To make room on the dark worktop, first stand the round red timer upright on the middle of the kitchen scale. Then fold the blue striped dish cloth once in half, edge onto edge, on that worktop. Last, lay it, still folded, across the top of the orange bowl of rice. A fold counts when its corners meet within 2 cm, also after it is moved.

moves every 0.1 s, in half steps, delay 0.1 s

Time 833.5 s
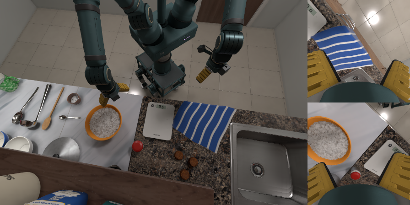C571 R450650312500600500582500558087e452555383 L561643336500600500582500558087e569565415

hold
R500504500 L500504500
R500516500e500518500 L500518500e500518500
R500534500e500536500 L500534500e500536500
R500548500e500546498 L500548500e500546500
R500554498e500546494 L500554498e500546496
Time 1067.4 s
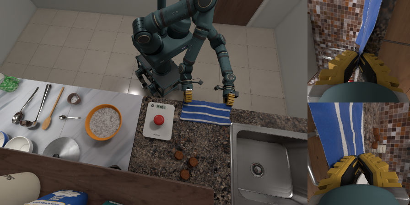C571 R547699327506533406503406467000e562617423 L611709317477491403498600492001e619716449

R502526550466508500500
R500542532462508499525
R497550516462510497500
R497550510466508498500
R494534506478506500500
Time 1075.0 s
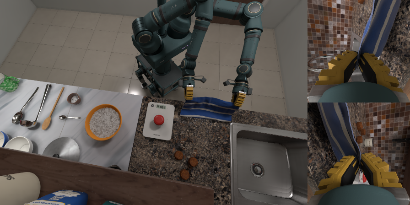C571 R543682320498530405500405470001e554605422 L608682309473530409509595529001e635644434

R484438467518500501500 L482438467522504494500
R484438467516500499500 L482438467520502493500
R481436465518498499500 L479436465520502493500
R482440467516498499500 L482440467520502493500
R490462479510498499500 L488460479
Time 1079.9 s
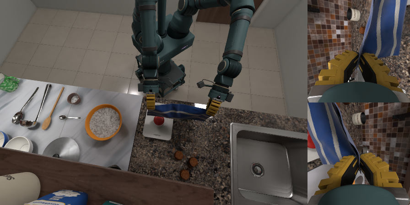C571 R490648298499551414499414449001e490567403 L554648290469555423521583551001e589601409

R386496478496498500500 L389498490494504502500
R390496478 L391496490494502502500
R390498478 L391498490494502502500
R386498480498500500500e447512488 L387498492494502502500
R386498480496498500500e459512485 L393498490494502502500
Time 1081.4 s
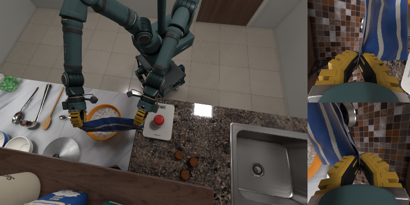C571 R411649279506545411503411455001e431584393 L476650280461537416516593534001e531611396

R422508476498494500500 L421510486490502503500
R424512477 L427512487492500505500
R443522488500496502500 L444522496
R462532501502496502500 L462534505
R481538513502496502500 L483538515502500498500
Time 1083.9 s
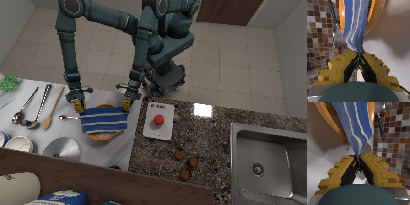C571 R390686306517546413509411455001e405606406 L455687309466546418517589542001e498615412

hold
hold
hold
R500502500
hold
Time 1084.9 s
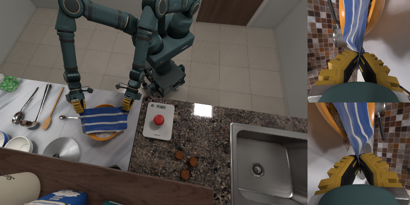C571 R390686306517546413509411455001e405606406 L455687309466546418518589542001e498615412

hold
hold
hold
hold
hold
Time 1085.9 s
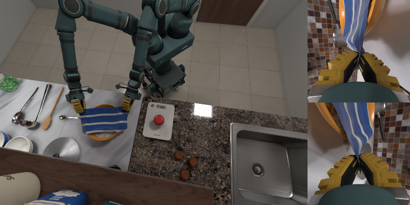C571 R390686306517546413509411455001e405606406 L455687309466546418518589542001e498615412

hold
hold
hold
hold
hold
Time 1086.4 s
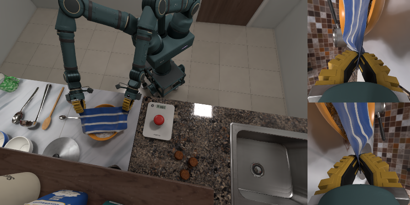C571 R390686306517546413509411455001e405606406 L455687309466546418518589542001e498615412

hold
hold
hold
hold
hold
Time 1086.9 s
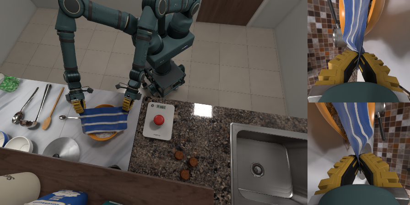C571 R390686306517546413509411455001e405606406 L455687309466546418518589542001e498615412

hold
hold
hold
hold
hold
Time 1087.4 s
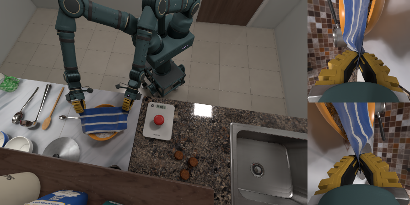C571 R390686306517546413509411455001e405606406 L455687309466546418518589542001e498615412

R500502500500500500538 L500500502500500500538
R500504500 L500502502
R500504500 L500504500
R500504500 L500506500
hold
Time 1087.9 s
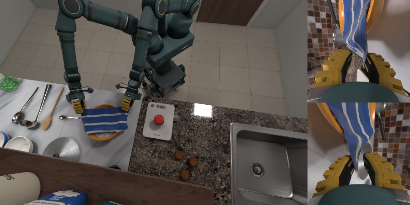C571 R390686306517546413509411455032e404606406 L455687309466546418518589542038e498615412

R498504502 L500504502
R498504504 L500504504
R498504506 L502504506
R497504510 L507504510
R493506517 L509506515
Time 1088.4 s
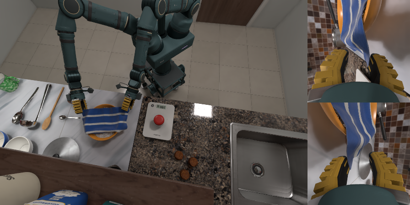C571 R389687307517546413509411455039e404607406 L456688310466545418517589542040e498615412

R490506525 L512506523
R488502529500500500506 L516502527500500500506
R486494535 L520494531
R487484537500500500521 L521484535500500500521
R485466539 L521466537e506456534
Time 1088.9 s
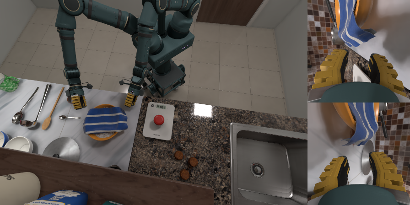C571 R386687314516546413509411455039e404605410 L460688317466545418517589542040e499610415

R485448539500500500534 L519448537500500500536e513448539
R486430535 L518430533e531438534
R488420529500500500511 L516420529500500500513e539436535
R491418521 L514418521e535444538
R493428517 L509428515e531454534
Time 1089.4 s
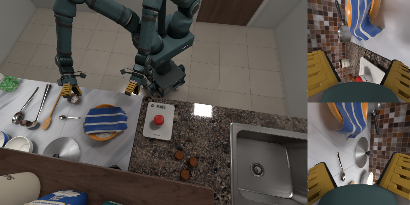C571 R383669324516546413509411455087e418590412 L465670326465545418517589542087e506593426

R497456508 L505454508e519472519
R498484502 L502484502e507490508
hold
hold
hold
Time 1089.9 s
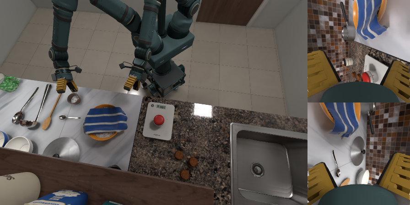C571 R382663325516546413508411455087e422586411 L465664327466545418518589542087e509590428

hold
hold
hold
hold
hold
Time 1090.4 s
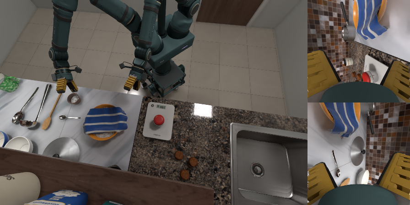C571 R382663325516546412508411455087e422586411 L465664327466545418518589542087e508590428

hold
hold
hold
hold
hold
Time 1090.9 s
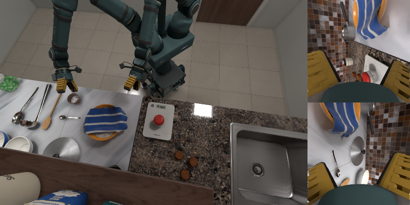C571 R382663325516546412508411455087e422586411 L465664327466545418518589542087e508590428

hold
hold
hold
hold
hold
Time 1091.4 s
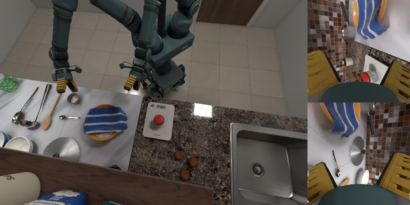C571 R382663325516546412508411455087e422586411 L465664327466545418518589542087e509590428

L534494502500496500500
L570488503500494500500
L590486502500492500500
L588486502500492500500
L586486502500492500500
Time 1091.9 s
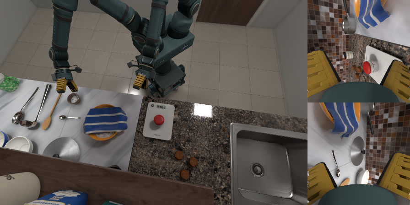C571 R382663325516546412509411455087e422586411 L481662327470545416515589543087e518584428

L586486502500492500500
L588486502500492500500
L584486502500492500500
L584486502500492500500
L578488502500492500500
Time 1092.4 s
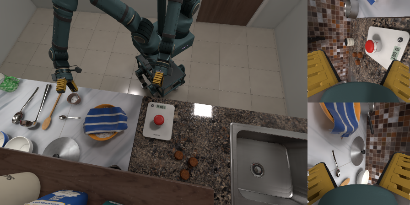C571 R382663325516546412508411455087e422586411 L502658328475545414512589543087e530579429

L552492500
hold
L500500500
hold
hold
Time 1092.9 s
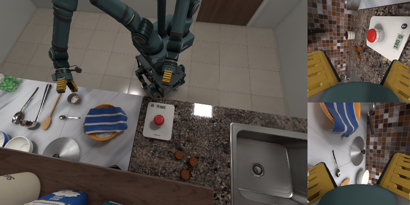C571 R382663325516546412508411455087e422586411 L511657328478545414511589544087e537577430

hold
hold
hold
hold
hold
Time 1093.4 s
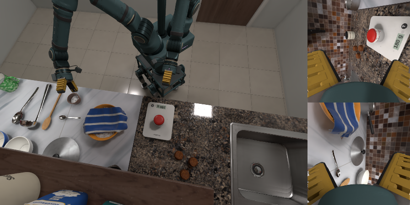C571 R382663325516546412509411455087e422586411 L511657328478545414511589544087e537577430

hold
hold
hold
hold
hold
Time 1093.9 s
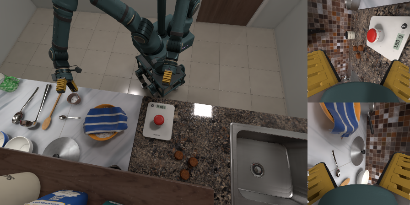C571 R382663325516546412508411455087e422586411 L510657328478545414511589544087e537577430

done
